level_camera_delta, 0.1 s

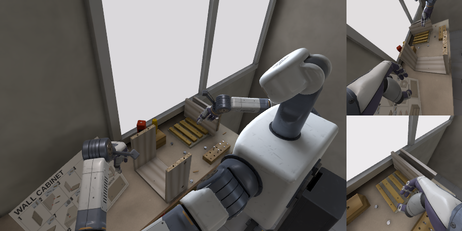R 176 856 990, -56 82 -9, 31 30 90, 24, tips 15 27 124, 23 66 125, 6 66 125, -10 40 66, -22 39 60. L -170 716 566, 3 100 1, -10 1 -99, 36, tips 15 -21 124, 24 -73 126, 7 -73 125, -10 -40 66, -22 -39 59. Base. Camera 1031, 2 64 77, 100 -4 0

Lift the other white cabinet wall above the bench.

R507494537499512482501t500500500i500500500m500500500r500500500l500500500 L495496499499502502499t500500500m500500500r500500500l500500500 B500500500
